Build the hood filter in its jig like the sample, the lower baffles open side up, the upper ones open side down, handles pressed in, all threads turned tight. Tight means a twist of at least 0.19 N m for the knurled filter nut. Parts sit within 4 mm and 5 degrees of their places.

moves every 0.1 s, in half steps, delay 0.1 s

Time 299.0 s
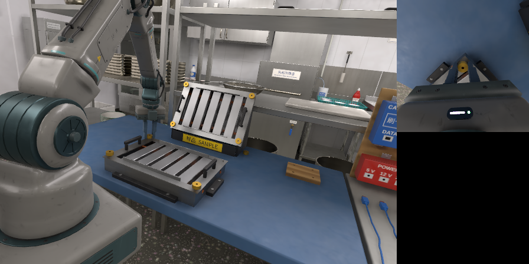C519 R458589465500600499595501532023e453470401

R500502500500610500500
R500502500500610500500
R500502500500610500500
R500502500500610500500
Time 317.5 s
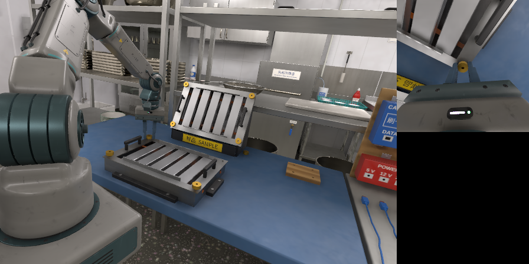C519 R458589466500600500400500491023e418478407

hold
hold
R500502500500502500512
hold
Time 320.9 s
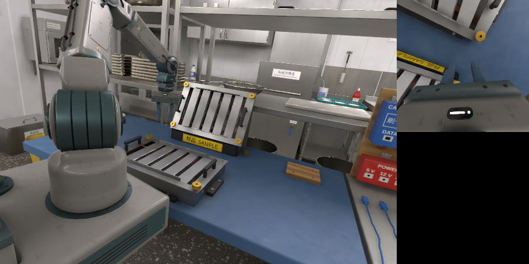C519 R472573480501600499400501493039e429471416

R578508439495448492500
R585510434493442491500
R586512433493442491500
R586512433494442490500
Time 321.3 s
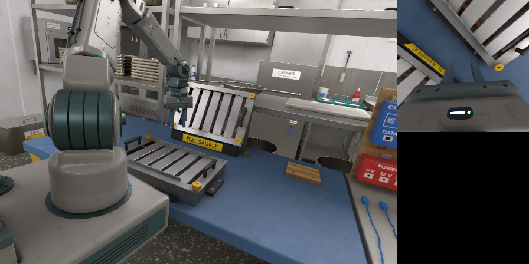C519 R489575467508600497411505455039e437467414

R585510434496442491500
R585510434493440491500
R585510434493440491500
R584510436493442491500
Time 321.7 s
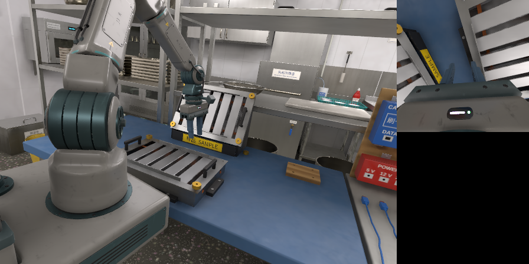C519 R508578452515599498439508421039e449462410

R587510435493442491500
R587510435494442490500
R586510437494440490500
R586510444496434491500
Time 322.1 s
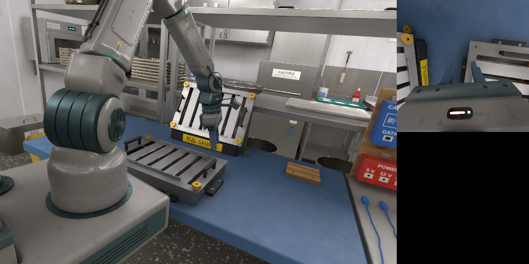C519 R526580438521598502479507402039e463458404

R589510452496428491500
R583508470499426490500
R573506490503424490500e586504444
R567504505505422491500e583512447
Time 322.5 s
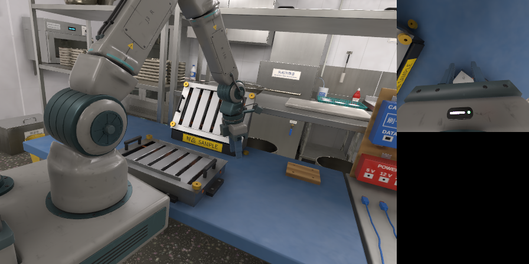C519 R544583430523596514533505406039e482457394

R560504520505420491500e586520444
R555504533509416493500e593528437
R550502548511410493500e601542435
R547500565513404494500e604560443
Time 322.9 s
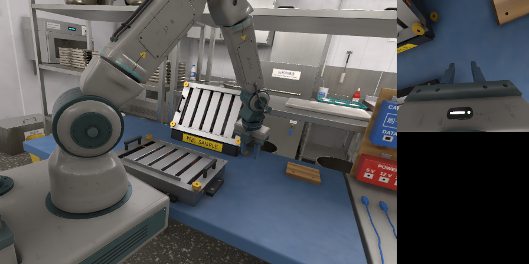C519 R557584436514594531582507443039e501461382

R539498579516400496500e601578462
R535500586515400498500e595594484
R533500585515400498500e585608509
R533500582515404498500
